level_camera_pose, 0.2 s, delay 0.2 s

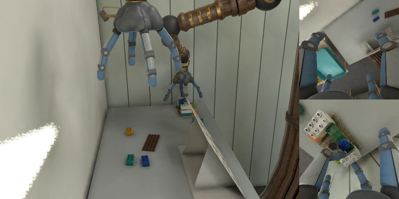R 191 697 1779, 0 100 0, -14 0 99, 30, tips 0 -26 179, 123 0 175, -1 24 177, -115 0 177. L -34 218 785, 0 100 0, -29 0 96, 195, tips 0 110 179, 110 0 179, 0 -110 179, -110 0 179. Camera 769, -2 37 93, 100 5 0
R548674695500600500486500599030t500500500i500500500m500500500r500500500 L491554446500600500471500596195t500500500i500500500m500500500r500500500

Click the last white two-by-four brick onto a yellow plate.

R548668694500600500486500599049t500492500i519500486m501510501r479500489 L492554446
